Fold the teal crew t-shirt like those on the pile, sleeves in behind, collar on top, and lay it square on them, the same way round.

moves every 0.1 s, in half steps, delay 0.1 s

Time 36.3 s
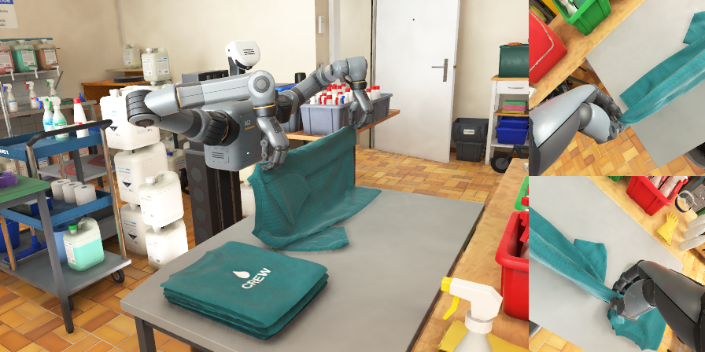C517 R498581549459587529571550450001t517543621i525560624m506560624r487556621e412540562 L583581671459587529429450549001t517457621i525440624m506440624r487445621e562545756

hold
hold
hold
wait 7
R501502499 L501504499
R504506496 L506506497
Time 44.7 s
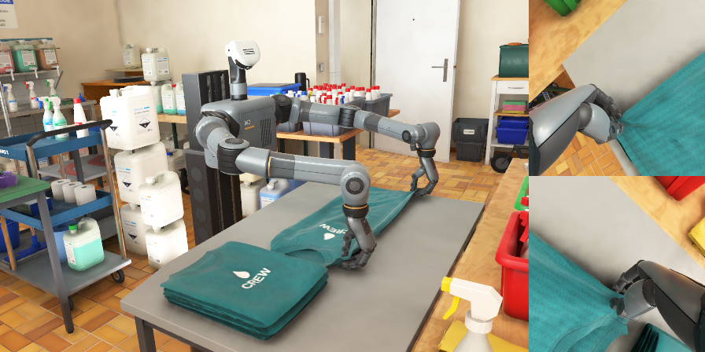C517 R549640513452581533566559453004t517540622i525560624m506561624r486561621e476576548 L635640636452581534433442546004t517460621i525441624m506438624r486439621e586580702

R506496497t499487503i500505501m500503501r500502500 L506496497t499514503i501494501m500497501r500497500
R507496496t500490501i501507500m500506500r500505500 L504494496t500511501i501492501m500493501r499493500
R507494496500500497500t500499500i500501500m500501500r500501500 L506494494497500497500t500503500i500498500m500498500r500497500
R507494493497500494500t500495500i501506500m500506500r499507500 L510494493t500506500i501494500m500493500r499492500
R510492493t500500499i500501500m500501500r500502500 L513492493497500497500t500501500i500499500m500499500r500498500
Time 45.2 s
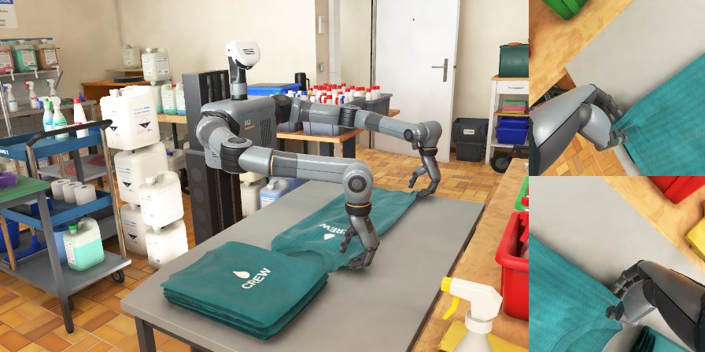C517 R551638512454582533568557453026t517525624i525568625m506568625r486567621e477576549 L637638634453582533433443547027t517475624i525432624m506431625r485431621e586579700

R513490490496500496500t500494500i501506500m500506500r499507500 L513490490496500493500t500506500i501494500m500494500r499494500
R516488490496500493500t500499500i500501500m500501500r500501500 L514488489494500491500t500501500i500498500m500499500r500499500
R516484490493500490500t500494500i501505500m500506500r499506500 L516484490494500491500t500505500i500495500m500495500r500495500
R516480490492500489500t500499500i500501500m500501500r500501500 L513480490493500490500t500502500i500498500m500498500r500498500
R513476490490500487500t500495500i500505500m500505500r500505500 L511476492490500487500t500504500i500496500m500496500r500496500
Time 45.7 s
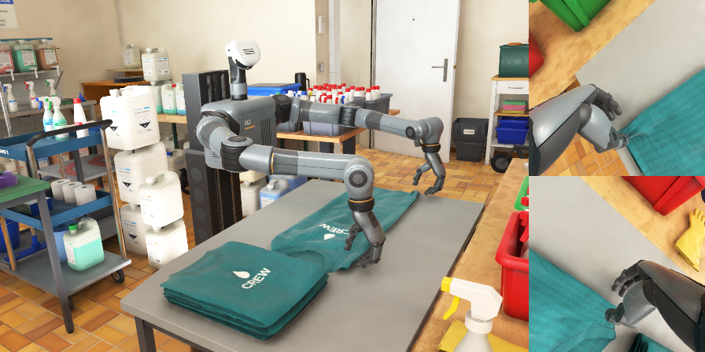C517 R555635509460587528571549450037t517520624i526574625m506574625r485574621e477575548 L641635631460587529429451550038t517481624i526426625m506425625r485425621e586578700

R510470493489500486500t500499500i500501500m500501500r500501500 L510472493489500486500t500502500i500499500m500499500r500499500
R506466497489500483500t500495500i500505500m500505500r500505500 L507466496487500484500t500504500i500496500m500496500r500496500
R503460497487500481500t500498500i500501500m500501500r500501500 L504460499487500481500t500502500i500498500m500498500r500498500
R499454499486500480500t500495500i500505500m500505500r500505500 L500454500486500480500t500505500i500495500m500495500r500495500
R494452503485500479500t500498500i500501500m500501500r500501500e441476488 L494452503485500479500t500502500i500498500m500498500r500498500e499480557
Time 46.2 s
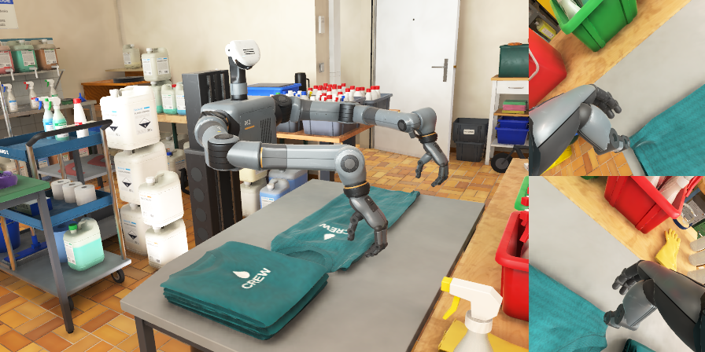C517 R558625507475595517578531445045t516516624i526578625m506578625r485578621e466571545 L644625630475595518422469554047t516485624i526421625m506421625r485421621e586576710

R491452506485500479500t500495500i500505500m500505500r500505500 L491452506485500479500t500505500i500496500m500496500r500496500e497482557
R491454508485500479500t500498500i500501500m500501500r500501500 L491454506483500480500t500502500i500498500m500498500r500498500e492490555
R491464506487500481500t500495500i500505500m500505500r500505500 L493464507486500483500t500504500i500496500m500496500r500496500e492490547
R494474503490500484500t500498500i500502500m500502500r500502500 L494474506489500486500t500502500i500498500m500498500r500498500
R497484503494500489500t500495500i500505500m500505500r500505500 L496484501492500489500t500504500i500496500m500496500r500496500
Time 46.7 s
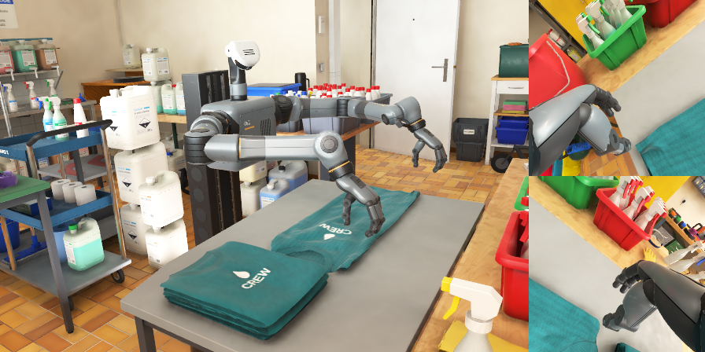C517 R556614508493600504582508443056t516510624i527583625m506583625r484583621e451567543 L642614631493600505418492557056t516490624i527417625m506416625r484416621e585572724

R497490503496500493500 L496490501494500491500
hold
R499500501499500499500
hold
R500500500 L500500500
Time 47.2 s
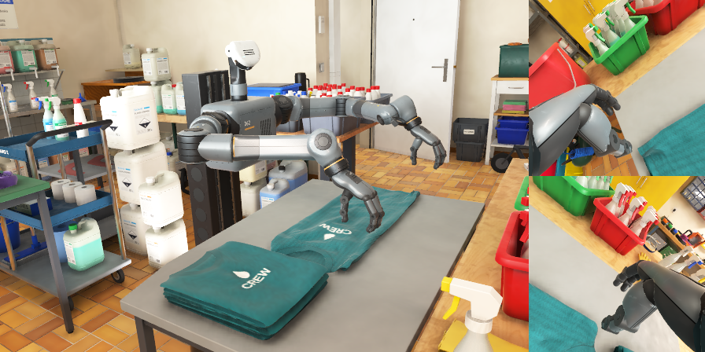C517 R556613509497600502582504443063t516507624i527586625m506586625r484587621e449566544 L642613631497600502418496557061t516492624i527414625m506414625r484414621e584572726

hold
R501498504500496500500 L493500499500496500500
R504500507500494500500i500501500m500501500r500501500 L483500494500494500500t501501500i500499500m500499500r500499500
R504500510500492500500 L472500488500492500500
R507500516500490500500t501498500i500502500m500502500r500502500 L461500483500490500500t500502500i500498500m500498500r500498500
R507500521500486500500 L448500481500486500500t500502500
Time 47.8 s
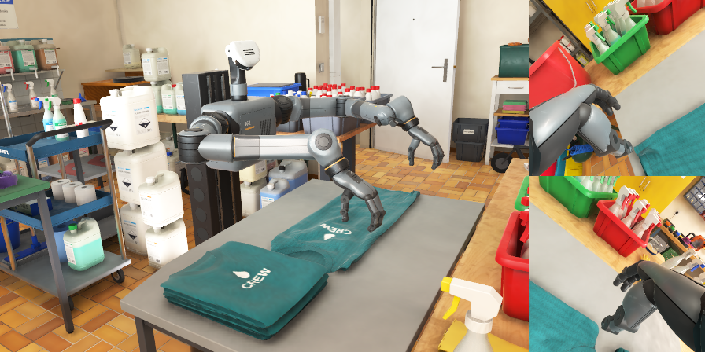C517 R557613511497600502585504447064t516507624i527587625m506587625r484587621e449567544 L637613629497600502415497553063t517493624i527413625m506413625r484413621e584572726

R510500527499482499500t500497500i500502500m500502500r500502500 L439500478500482500500t500503500i500498500m500498500r500498500
R511500528500482497500 L437500475500480500500
R512500527501480499500t500498500i500502500m500502500r500502500 L435500474500482500500t500502500i500498500m500498500r500498500
R512500527500480500500 L435500474500482500500
R512498527500482500500t500498500i500502500m500502500r500502500 L435498474501480499500t500502500i500498500m500498500r500498500
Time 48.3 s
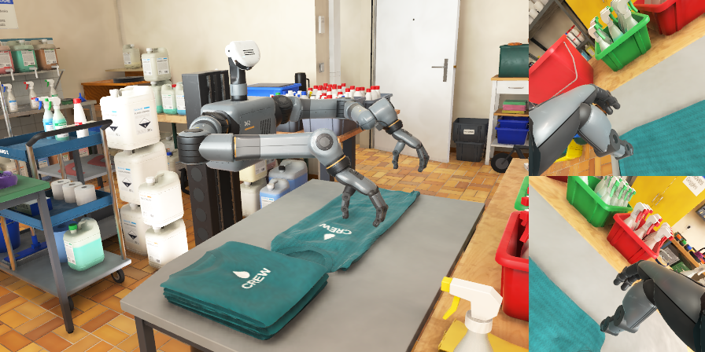C517 R560613518498600501593503463069t517504624i527590625m506590625r484590621e449567544 L621613622497600501407497538069t517496624i527411625m506410625r484410621e585575721

R511498528500482500500 L435498474501482499500i500498500m500498500r500498500
R511500528499480499500t500497500i500502500m500502500r500502500 L435500474500482500500t500503500i500498500m500497500r500497500e505502459
R511500528501480499500 L435500474500482500500i500498500m500498500r500498500
R512500527501480499500t500498500i500502500m500502500r500502500 L432500474500482500500t500503500i500498500m500498500r500498500
R512500527500482500500m500502500 L432502474500480500500
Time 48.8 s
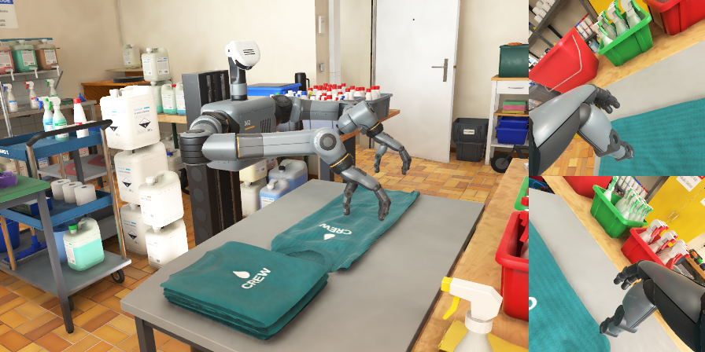C517 R563613526498600501598502480075t517501624i528592625m506592625r483592621e451568543 L603613614498600500402498520075t517499624i528408625m506407625r483407621e586577709

R511500528500482500500t500498500i500502500m500503500r500503500 L435500474501480499500t500502500i500498500m500498500r500498500
R511500528501480499500 L435500474501482499500e498488443
R511500528501480499500t500498500i500503500m500502500r500502500 L435498474500482500500t500502500i500498500m500498500r500498500e498464443
R512498527499482499500 L435500474501482501500i500498500e495456441
R512498527499482499500t500498500i500502500m500502500r500502500 L434500475501482501500t500502500i500498500m500498500r500498500e491456436
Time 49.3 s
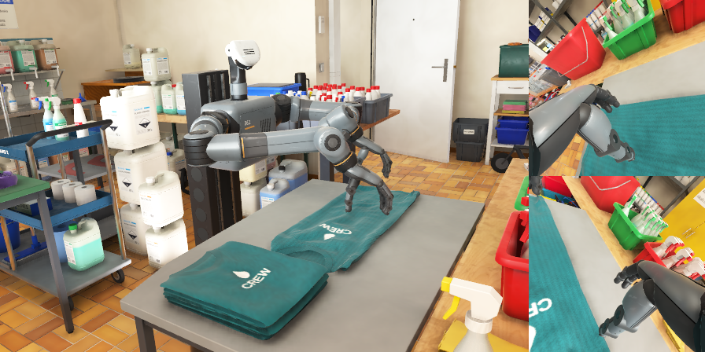C517 R566613533499600500600501499081t516498624i528595625m506595625r483595621e454568543 L584613607499600500400499501080t516502624i528405625m506405625r483405621e586572693

R511500528500480500500 L434500475500480500500i500498500r500498500e487456438
R511500528501480499500t500498500i500502500m500502500r500502500e508496500 L435500474500480500500t500502500i500498500m500497500r500497500e481454438
R511500526501482499500e513502502 L437498475500482500500r500498500e477452439
R511500526500484500500t500499500m500502500r500502500 L438498477501482499500i500499500e472454440
R510500524500484500500 L448498478500484500500i500499500r500499500e472458449
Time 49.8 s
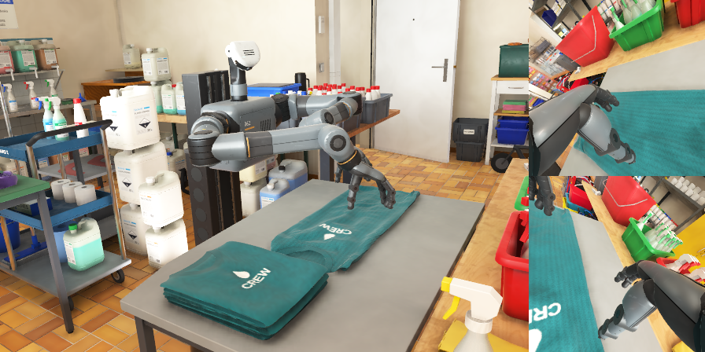C517 R569613541500600500599500517086t516495624i528598625m506598625r483598622e457569544 L567613599500600500401500483086t516505624i528402625m506402625r483402621e580559676

R507500518500486500500t501499500i500501500 L458500483500488500500t501501500m500499500e475466460
R505498514500492500500 L469500488500492500500e479474470
R504500510500494500500 L479500493500494500500e485484479
L489500497e492492489
hold
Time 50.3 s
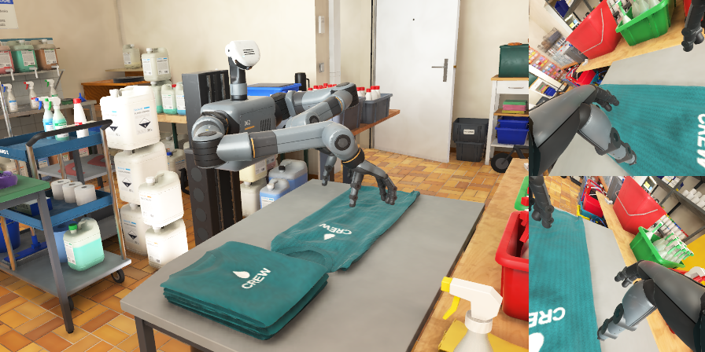C517 R571613545500600500596500527088t517494624i528599625m506599625r483599622e459570544 L557613596500600500403500474088t517506624i528401625m506401625r483401621e575553668

L500500500
hold
R500498500 L500498500
R500488500e500490500 L500488500e500490500
R500472500e500474500 L500474500e500474500
R499460501e500462500 L501460501e500460500
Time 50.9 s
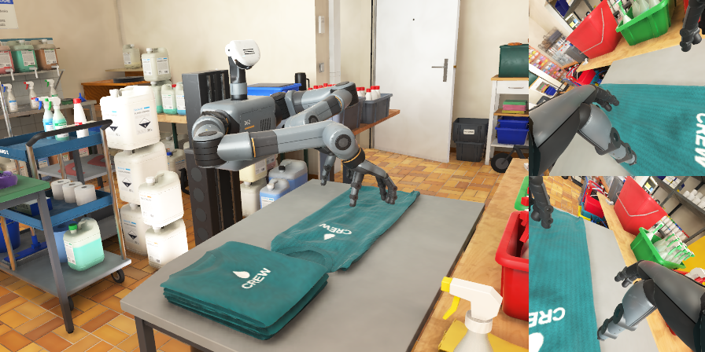C517 R571611545500600500596500526088t517494624i528599625m506599625r483599622e459567544 L557611595500600500403500474088t517506624i528401625m506401625r483401621e575550668

R499456501e500456500 L500456503e500456500
R500462503e500458500 L499462501e500460500
R500474500e500472500 L500474500e499472499
hold
hold
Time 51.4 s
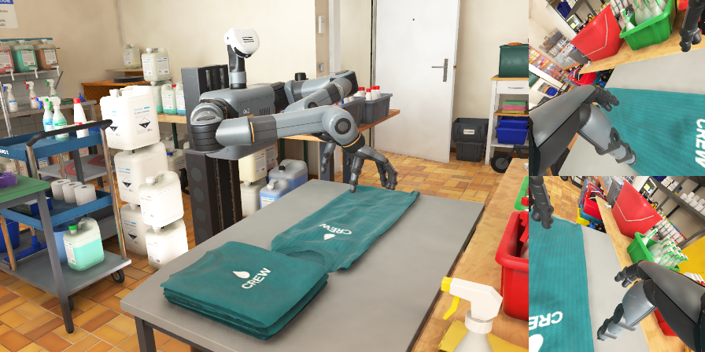C517 R571601545500600500596500526088t517494624i528599625m506599625r483599622e459558544 L557601596500600500403500474088t517506624i528401625m506401625r483401621e575542668

hold
hold
hold
hold
B500500504
B500500511
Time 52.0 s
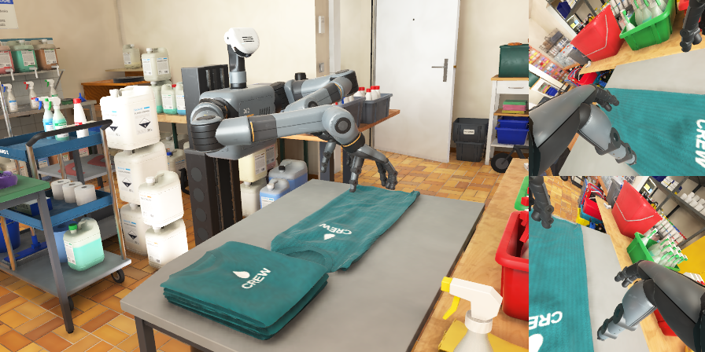C517 R571602545500600500596500526088t517494624i528599625m506599625r483599622e460558544 L557601596500600500403500474088t517506624i528401625m506401625r483401621e575542668

B500500519
B500500525
R503500503 B500500531
R503500503 L501500501 B500500537
B500500542
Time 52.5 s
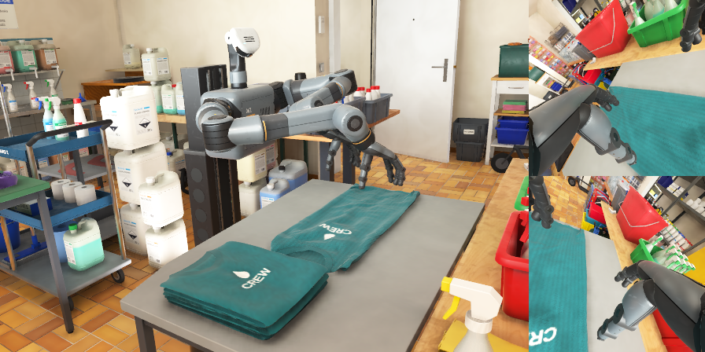C517 R582602555500600500594500535088t517494624i528599625m506599625r483599622e473559544 L564601604500600500406500466088t517506624i528401625m506401625r483401621e575542680

B500500547
L500500503 B500500553
R500498503 B500500558
L500500503500498500500 B500500562
B500500566
